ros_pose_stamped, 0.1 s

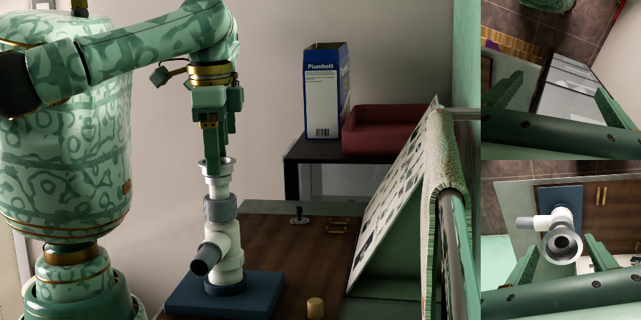R 446 -405 250, 0 0 -100, -5 100 0, 70. L 364 191 153, 0 0 -100, 0 100 0, 110. Base. Camera 634 -1375 514, -15 95 -26, 99 14 -6
right_pose: {position: {x: 0.4463, y: -0.4047, z: 0.2496}, orientation: {x: 0.027, y: -1.000, z: 0.000, w: 0.001}}
right_gripper: {position: 0.0701}
left_pose: {position: {x: 0.3642, y: 0.1915, z: 0.1533}, orientation: {x: 0.000, y: 1.000, z: -0.001, w: 0.001}}
left_gripper: {position: 0.1100}
base: {forward: 0.0000, left: 0.0000, turn_left: 0.000}

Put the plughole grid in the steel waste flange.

right_pose: {position: {x: 0.4477, y: -0.4008, z: 0.2660}, orientation: {x: 0.040, y: -0.999, z: 0.000, w: 0.001}}
left_pose: {position: {x: 0.3642, y: 0.1914, z: 0.1534}, orientation: {x: 0.000, y: 1.000, z: 0.000, w: 0.000}}
base: {forward: 0.0000, left: 0.0001, turn_left: 0.000}
